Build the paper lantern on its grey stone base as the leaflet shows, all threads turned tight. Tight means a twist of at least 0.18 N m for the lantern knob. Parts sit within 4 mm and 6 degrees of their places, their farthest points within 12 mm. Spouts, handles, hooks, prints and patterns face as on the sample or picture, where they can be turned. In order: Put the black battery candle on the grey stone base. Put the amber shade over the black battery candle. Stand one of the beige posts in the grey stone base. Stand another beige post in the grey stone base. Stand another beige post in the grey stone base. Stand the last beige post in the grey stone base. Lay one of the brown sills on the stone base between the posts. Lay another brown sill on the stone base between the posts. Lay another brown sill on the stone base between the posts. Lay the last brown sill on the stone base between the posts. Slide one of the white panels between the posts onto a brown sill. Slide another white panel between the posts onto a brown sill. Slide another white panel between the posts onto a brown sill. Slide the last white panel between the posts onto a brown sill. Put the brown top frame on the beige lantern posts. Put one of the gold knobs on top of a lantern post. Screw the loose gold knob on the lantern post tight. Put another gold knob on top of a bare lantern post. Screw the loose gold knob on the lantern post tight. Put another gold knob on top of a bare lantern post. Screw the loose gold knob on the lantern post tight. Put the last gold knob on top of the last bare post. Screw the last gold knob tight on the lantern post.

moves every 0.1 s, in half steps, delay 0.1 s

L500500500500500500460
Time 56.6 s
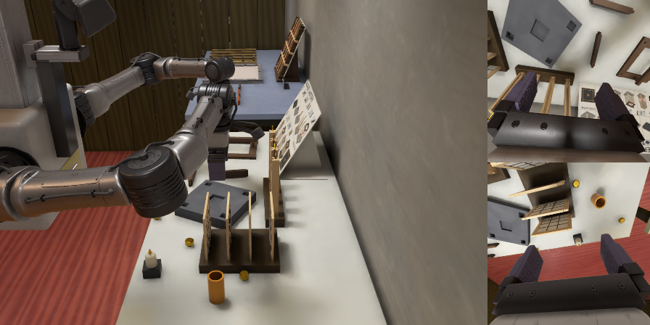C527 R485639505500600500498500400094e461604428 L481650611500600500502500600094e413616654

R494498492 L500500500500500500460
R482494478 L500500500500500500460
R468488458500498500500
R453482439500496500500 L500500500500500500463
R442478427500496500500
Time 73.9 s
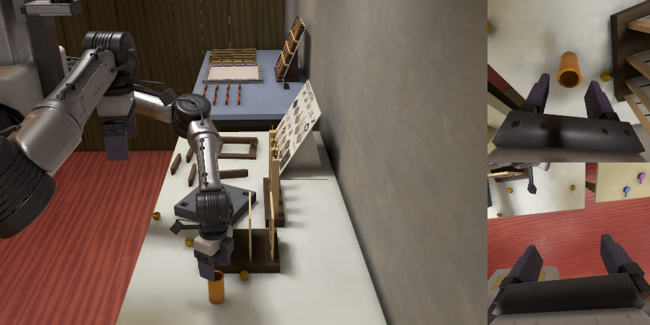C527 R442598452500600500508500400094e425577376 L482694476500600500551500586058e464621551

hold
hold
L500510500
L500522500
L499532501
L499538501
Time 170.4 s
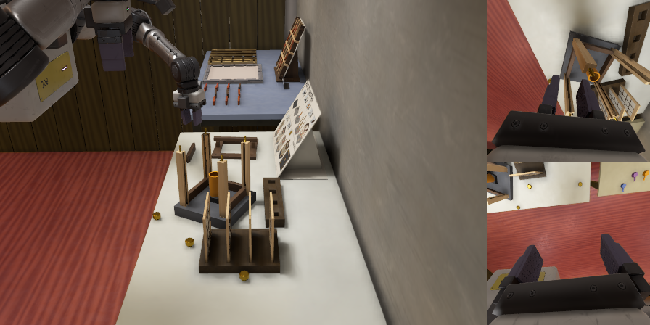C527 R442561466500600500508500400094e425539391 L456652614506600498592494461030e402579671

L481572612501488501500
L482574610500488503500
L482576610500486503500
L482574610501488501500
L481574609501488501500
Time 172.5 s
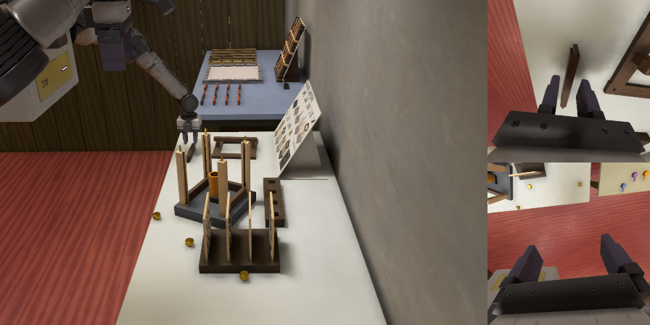C527 R442561467500600500508500400094e425539391 L442706694500600500600500490030e398597666

L501534484
L499528489
L500518492
hold
L500502500
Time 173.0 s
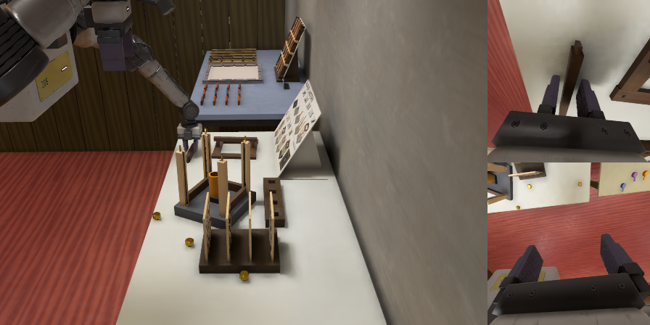C527 R442561466500600500508500400094e425539391 L443713690500600500600500490030e400603663

hold
hold
L501500499500500500470
hold
hold
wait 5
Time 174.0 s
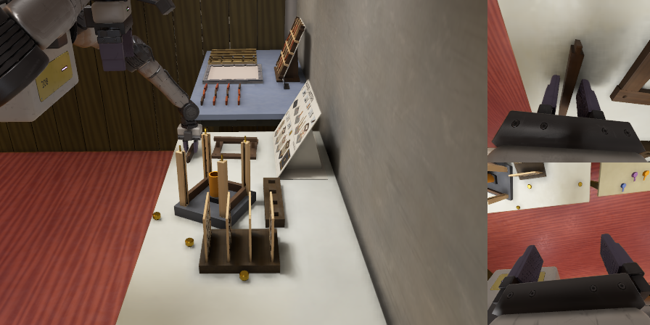C527 R442561467500600500508500400094e425539391 L443713690500600500600500490030e400603662

hold
hold
hold
hold
L500498500
L500482500
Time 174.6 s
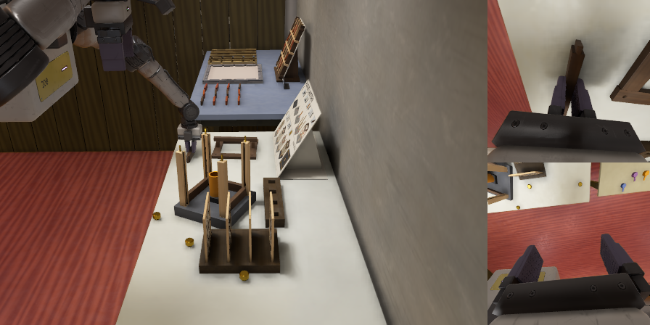C527 R442561467500600500508500400094e425539391 L443713690500600500600500490013e400603662

L501462499500498500500
L505434488500496500500e486430536
L506416473500492500500
L510406447500484500500
L513404426499476501500
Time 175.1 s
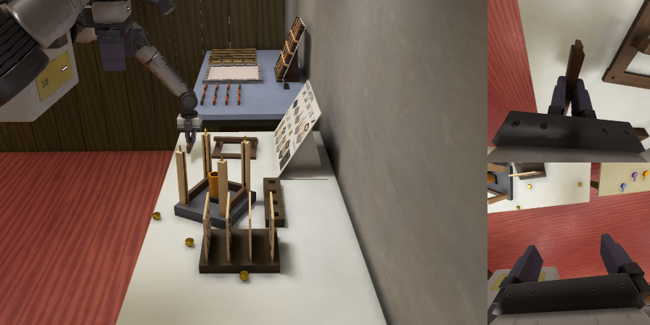C527 R442561467500600500508500400094e425539391 L444699687500600501600500495013e397590669

L516406410499472501500
L519408407499470499500
L519412404499470499500
L519412404499470501500
L521412404499470501500
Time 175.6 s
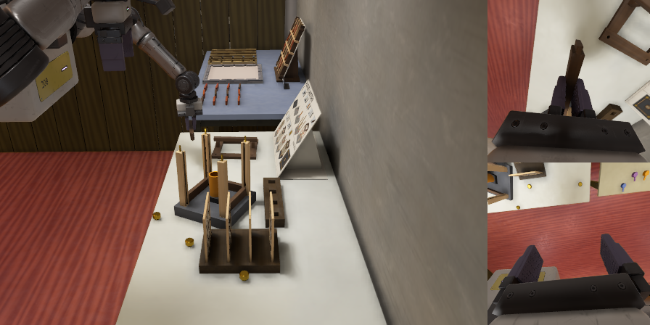C527 R442561467500600500508500400094e425539391 L448675664500600501598499520013e390574675

L521412404500470500500
L519412404500470500500
L520414403499470501500
L521418401497468500500
L521426395497468500500
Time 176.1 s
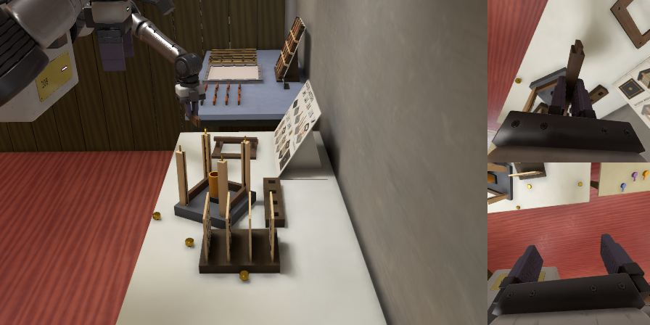C527 R442561467500600500508500400094e425539391 L453652639500600501589500545013e389569675

L522440388500466500500
L524456380500462500500e575532476
L526466375500460500500e587536468
L527468377500462500500
L523472381499462501500
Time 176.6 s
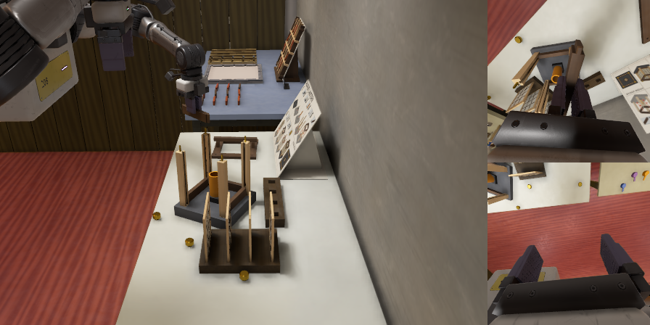C527 R442561467500600500508500400094e425538391 L459639609500600501570499571013e404576671

L522478388499464501500
L519494407500470500500
L516514425499476499500
L508538449499484499500
L505552470500490500500
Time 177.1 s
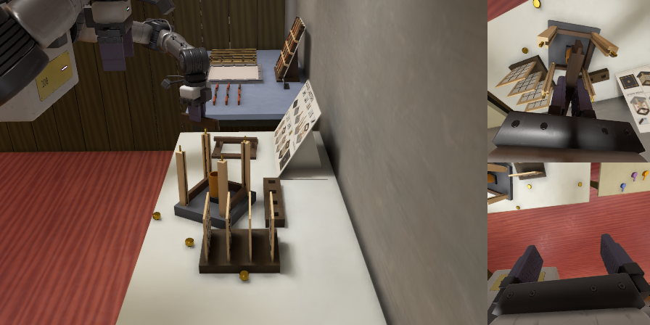C527 R442561466500600500508500400094e425538391 L464638585500600500549500587013e425586658

L504546487
L501532496e504506496
L499516501
hold
L500500500
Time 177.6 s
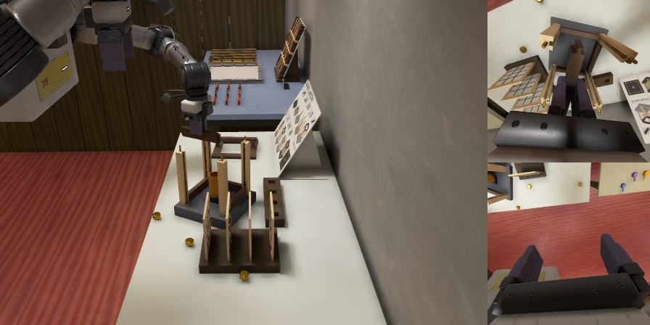C527 R442561467500600500508500400094e425539391 L464646582500600500546500589013e428591654

hold
L500500497
L500500482497500497500
L499502465497500495500
L501502448494498492500
L502504443494500492500
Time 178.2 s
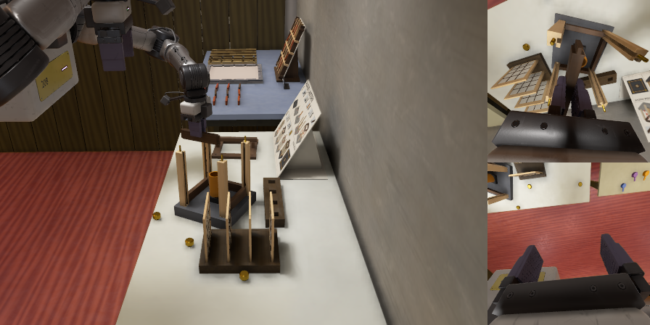C527 R442561467500600500508500400094e425539391 L464647577502600499546500589013e429592652

L500512455495500493500
L498520472497500495500
L499524489
L501520496
L501512499
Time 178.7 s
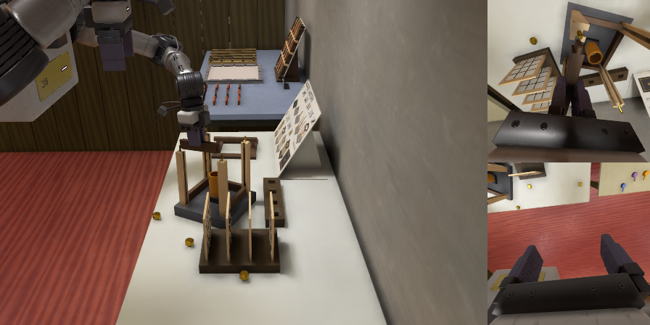C527 R442561467500600500508500400094e425539391 L464651569507600495546501589013e432597647

hold
hold
hold
L500502503
L499504504501500501500
L499508504
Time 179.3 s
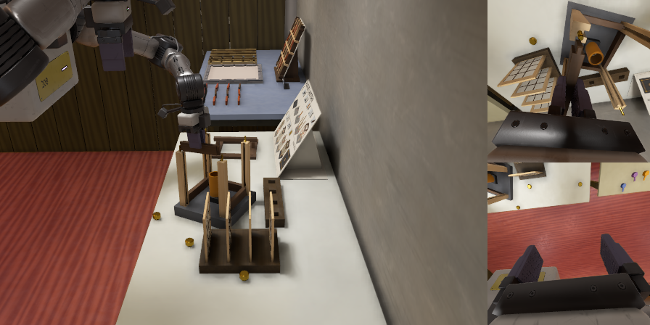C527 R442561466500600500508500400094e425539391 L465652569507600495546501589013e432598647

L500508500
L500510500
L500510500
L500508500
hold
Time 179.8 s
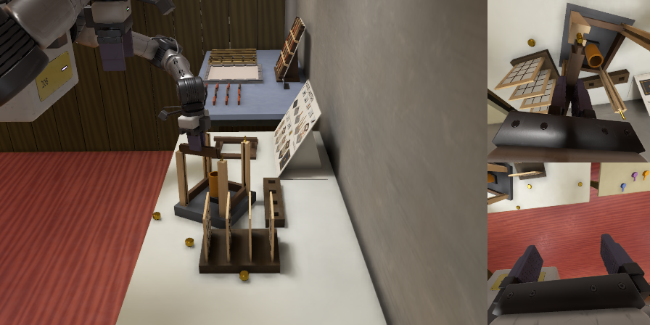C527 R442561467500600500508500400094e425539391 L464654569506600496546501589013e431599647

hold
hold
L499500501
hold
L497500500
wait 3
L500500500500500503500
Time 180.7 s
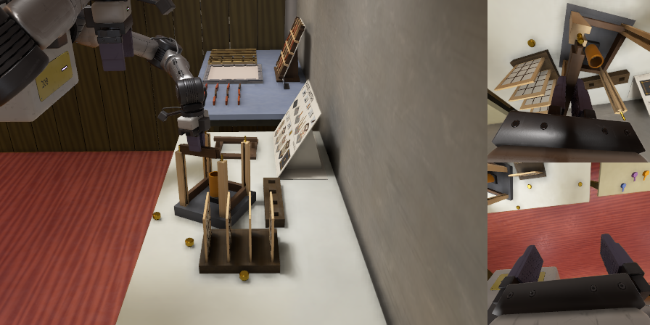C527 R442561467500600500508500400094e425539391 L464655569507600496546501589013e431599647

L500502500502500507500
L503502500505500510500
L503504500505500510500
L503506500505500507500
L500508500
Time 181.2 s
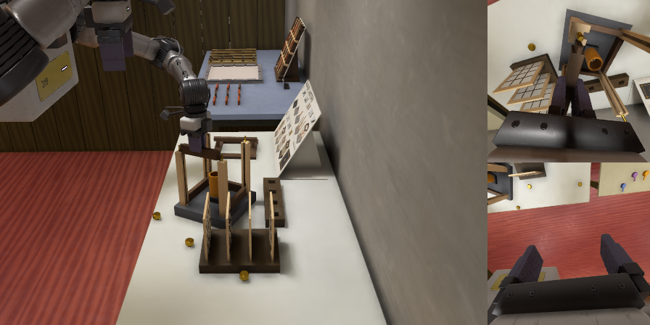C527 R442561466500600500508500400094e425539391 L464655569500600498546501589013e433599645

L500508500
L500510500
L500508500
hold
hold
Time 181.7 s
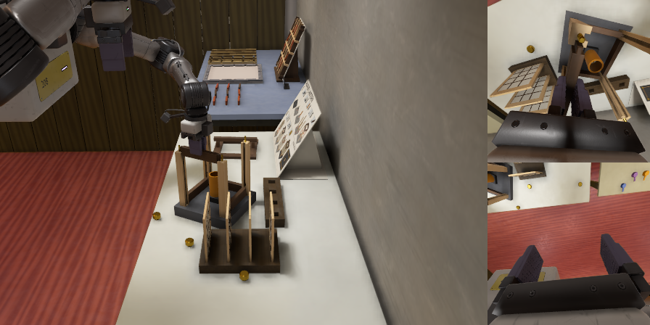C527 R442561467500600500508500400094e425539391 L464657569499600499546501589013e433600644

hold
L500514500501500499508
L500530500504500498500
L500550500507500498500
L500564500508500497500
L497578500507500495500
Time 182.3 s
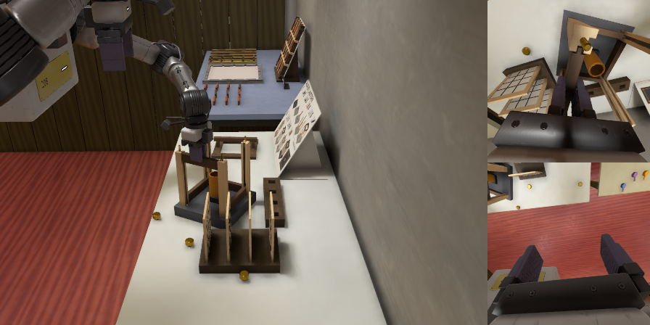C527 R442561467500600500508500400094e425539391 L465665569501600503546497589014e433603642

L499586501507500495500
L499592501e496534475
L500592500e496532475
L500586500
L499578501
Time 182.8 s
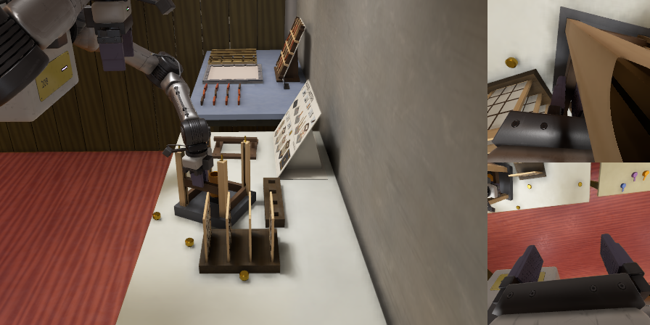C527 R442561466500600500508500400094e425539391 L464687569503600506546493589014e432612637

L500564500
L500552500
L499538501
L499526501
L499518501
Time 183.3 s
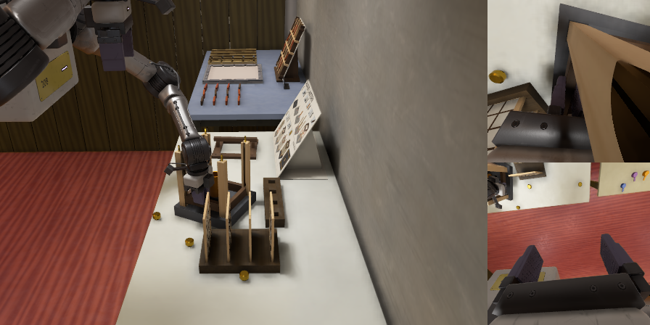C527 R442561466500600500508500400094e425539391 L465701569503600506546493589014e430619631

L499514501
L499510501
hold
hold
L499500501500500500516
hold
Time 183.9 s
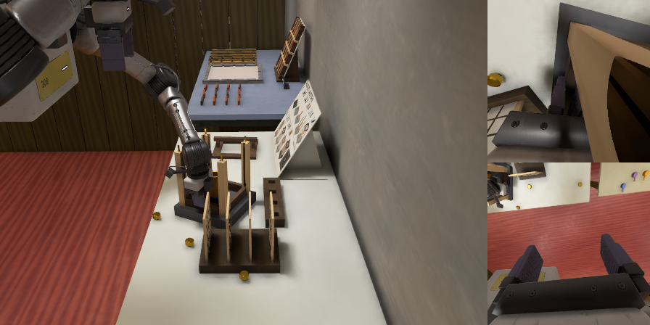C527 R442561466500600500508500400094e425539391 L465703569503600506546493589014e429620630

L499498501
hold
hold
L501496499
L501480499
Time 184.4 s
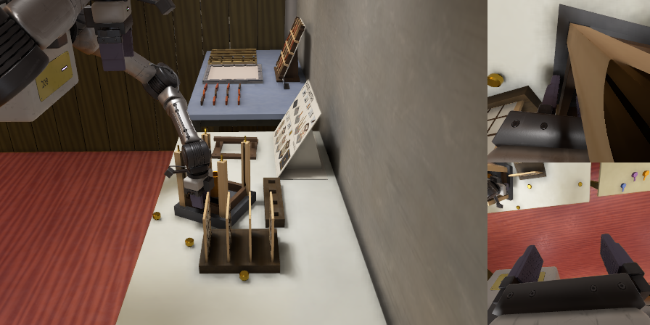C527 R442561467500600500508500400094e425539391 L464703569503600506546493589030e429620630

L500460500
L501432501e511468523
L501408501e516458530
L503386500
L500374500
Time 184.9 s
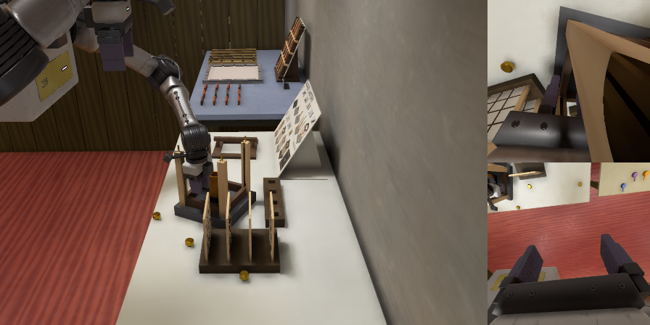C527 R442561467500600500508500400094e425539391 L465687569503600506546493589030e431614635

L500370500
L500372500
L501382499e519450517
L503398494500504500500e522454509
L505426483499514501500
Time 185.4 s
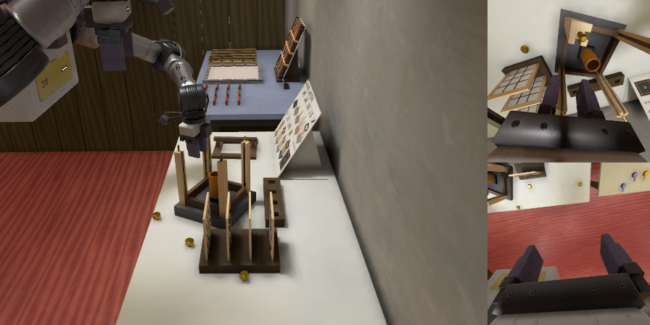C527 R442561467500600500508500400094e425539391 L464655569503600506546493589030e435601642

L507454466499526501500
L511490446499540501500
L516520428497552503500
L519550410497566503500
L521564398497576503500
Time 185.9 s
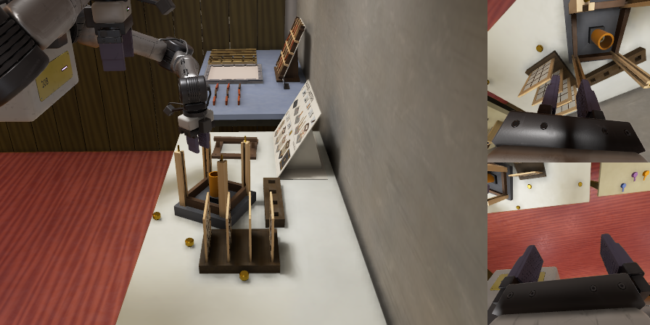C527 R442561467500600500508500400094e425539391 L467650556503600503572495569030e442598635

L520570397497578503500
L520564405497574503500
L517556421499562504500
L513544437500550503500e522506434
L507530456499534501500
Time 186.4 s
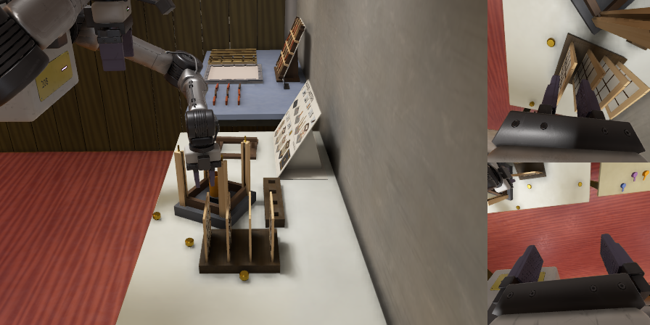C527 R442561466500600500508500400094e425539391 L472667533501600501599499513030e452605612

L506518473499522501500
L502510489
hold
hold
hold
L501512496499500499496
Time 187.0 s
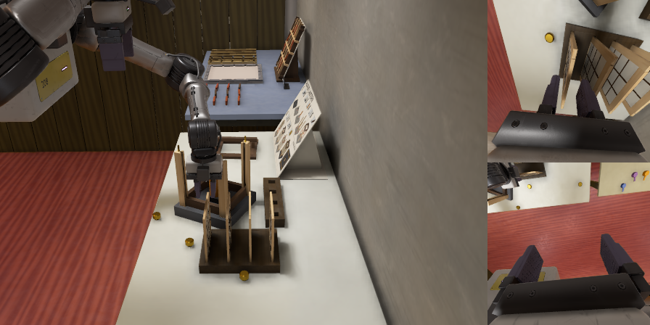C527 R442561467500600500508500400094e425539391 L473670528500600500600500499030e454606605

L500524492
L499532489500500500500
L499534489
L501528490
L501518493
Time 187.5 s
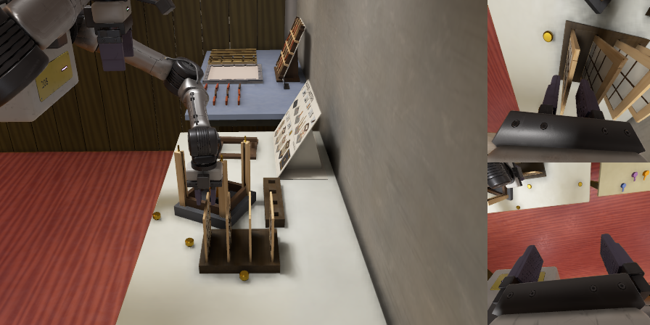C527 R442561466500600500508500400094e425539391 L473676526500600500600500499026e453609602

L500508497
hold
L500500500
hold
L500500500500500500474
L500500500
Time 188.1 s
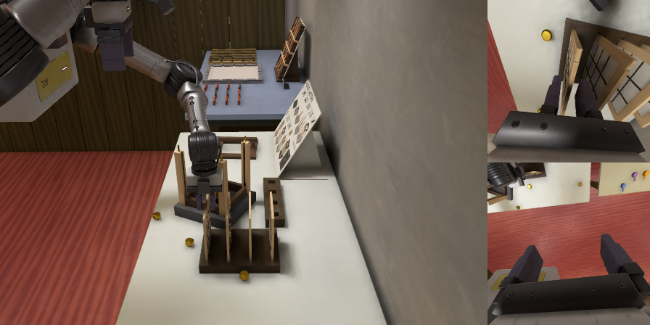C527 R442561467500600500508500400094e425539391 L473678525500600500600500499026e452610600

hold
hold
hold
hold
hold
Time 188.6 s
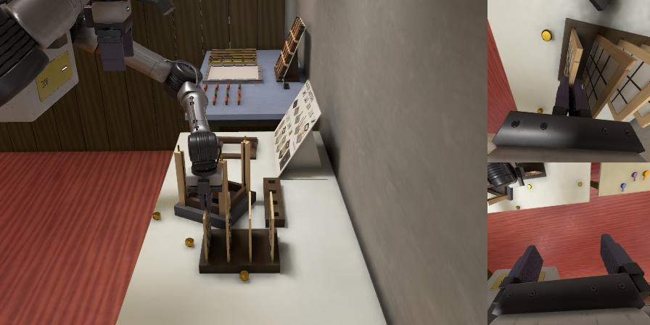C527 R442561467500600500508500400094e425539391 L473679525500600500600500499005e452610600

hold
L500496500
L500482500
L501460501
L500432506500498500500
L501410514500494500500
L502394534500488500500e515448546
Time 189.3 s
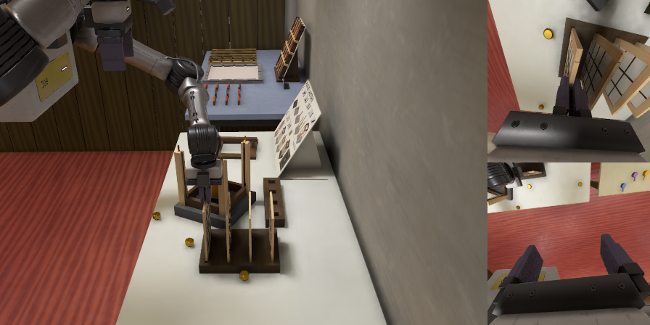C527 R442561466500600500508500400094e425539391 L473671525500600500600500500005e454607603

L502388552500482500500e510442560
L501390571501478501500e501442574
L500396581501474501500e492446581
L499398585500472500500e485446583
L499398585500470500500
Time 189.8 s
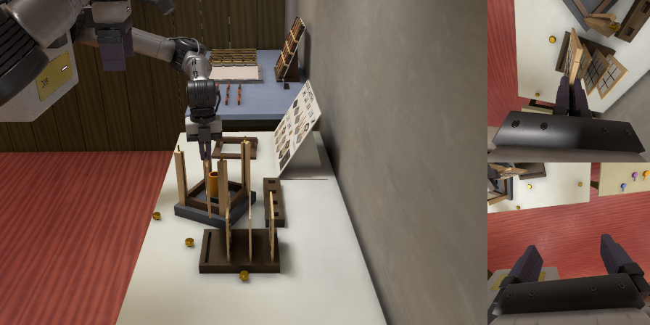C527 R442561466500600500508500400094e425539391 L473643539501600500599499516005e455593619

L502398585500470503500
L502400588500470503500
L501410595500468500500
L500422602500466500500
L501442613501462501500
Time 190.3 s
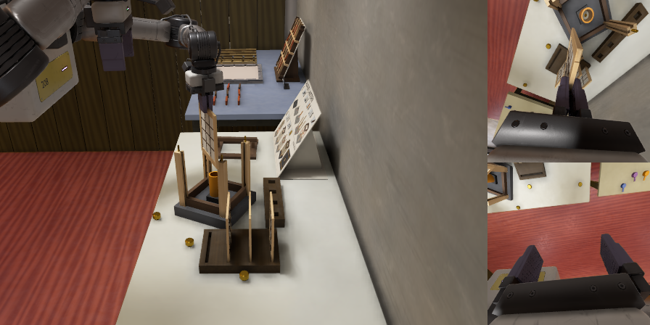C527 R442561466500600500508500400094e425539391 L473617562501600500591499542005e448579639

L501460622501460501500
L500468629500458500500
L500470629500456500500e409464577
L500470623500458500500
L501476616500462500500
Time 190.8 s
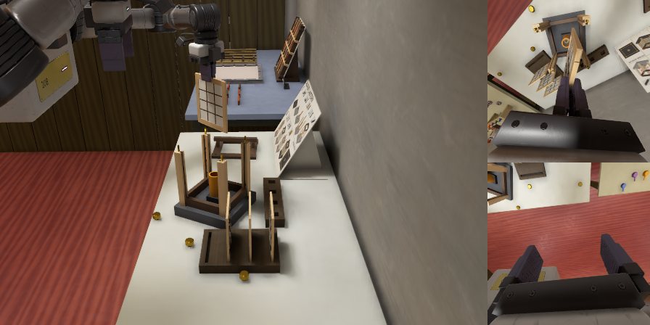C527 R442561467500600500508500400094e425539391 L473606593501600500570500571005e427570660

L501492598500466500500
L500514578500472500500
L502538552501482501500
L500552533501490501500
L501548514
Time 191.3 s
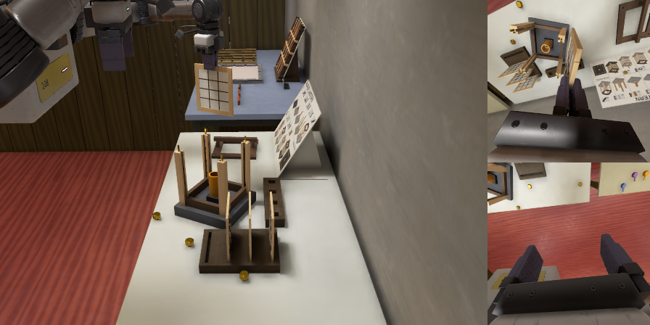C527 R442561467500600500508500400094e425539391 L473606616500600500548500588005e411567669

L499532504
L499516501
hold
L500500500
hold
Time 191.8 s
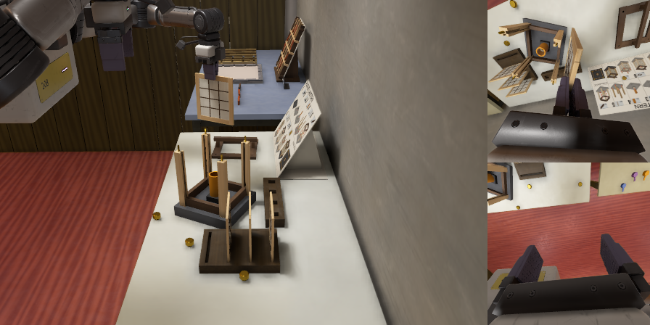C527 R442561467500600500508500400094e425539391 L473614618500600500546500589005e410569670

L503498497
L509500484500498500500
L517502469
L527502452
L534502441
L531504444
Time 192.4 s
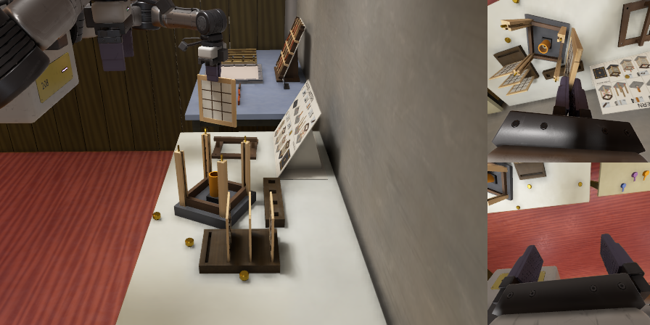C527 R442561467500600500508500400094e425539391 L477614613500600500546500589005e416571667

L524508455
L513518474e520506486
L506528487e508504494
L501528499
L500524500
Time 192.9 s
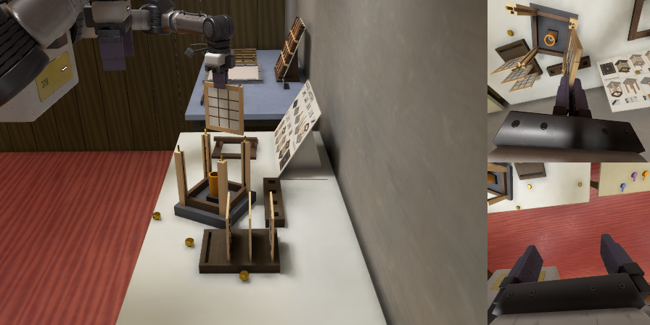C527 R442560467500600500508500400094e425539391 L482617603500600500546500589005e425573661

L500512500
hold
hold
hold
L499502501
L499504501500500497500
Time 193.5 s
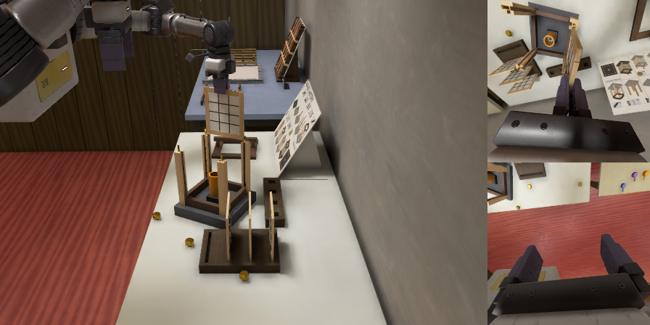C527 R442561467500600500508500400094e425539391 L482621603500600500546500589005e425575661

L500508500
L500510500
L501510501
L500510500
L500512500
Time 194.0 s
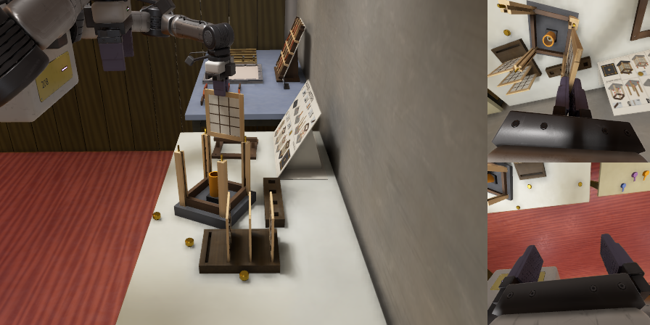C527 R442561466500600500508500400094e425539391 L482623603501600500546500589005e424575661

L500512500
hold
hold
hold
L500514500
L500532500
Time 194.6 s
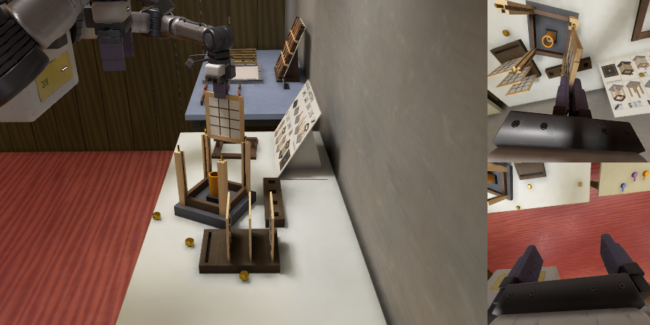C527 R442561467500600500508500400094e425539391 L482625603501600500546500589005e424576661

L500552500
L500566500
L500580500
L499588499
L499588499
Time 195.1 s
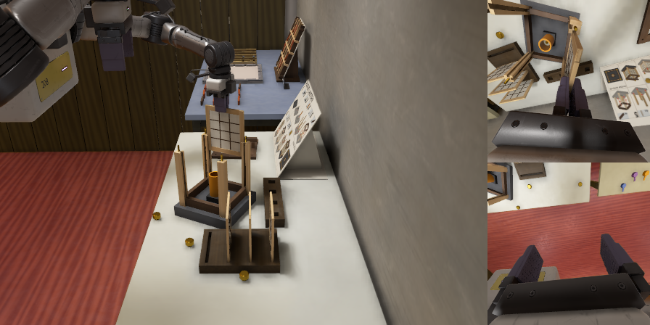C527 R442561467500600500508500400094e425539391 L482639603501600500546500589005e424581660

L500582500
L500568500
L500554500e507514490
L500540500e505510491
L501528501
